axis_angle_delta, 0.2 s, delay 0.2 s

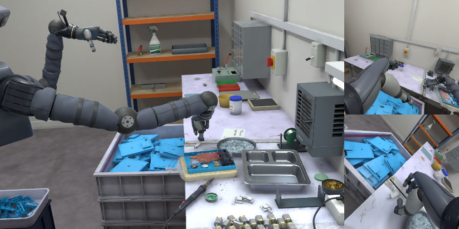R 663 -411 788, 2 2 -100, 53 85 3, 23, tips 16 21 106, 16 73 108, 6 44 74, -10 41 66, -22 39 59. L 538 6 1171, 15 -78 -61, -96 4 -29, 96, tips 15 12 123, 21 -106 124, 4 -106 125, -13 -107 122, -28 -104 102. Camera -314 -1327 1369, 64 70 -33, 72 -69 -7

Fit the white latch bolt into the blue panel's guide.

right position: 0.2 0.3 -0.5; rotation: -0.33 0.18 0.93 3.5; gripper: 2.3; thumb: 0.0 0.0 0.0; index: 0.0 0.0 0.0; middle: 0.0 0.0 0.0; ring: 0.0 0.0 0.0; little: 0.0 0.0 -0.1
left position: -0.1 0.0 0.0; rotation: 0.13 -0.28 -0.95 0.1
